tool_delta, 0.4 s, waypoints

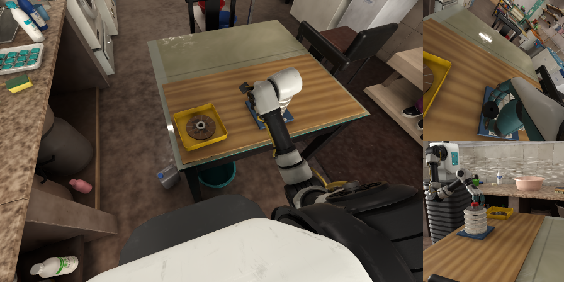R 175 527 479, 0 100 0, -5 0 100, 30, tips 15 21 124, 24 66 125, 6 66 125, -10 41 57, -22 41 52. Base. Camera 670, 1 86 51, 100 -1 0

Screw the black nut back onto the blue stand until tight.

R451543429500500489485t501512498i499494499m500494499r499502498l500500499 B500500500
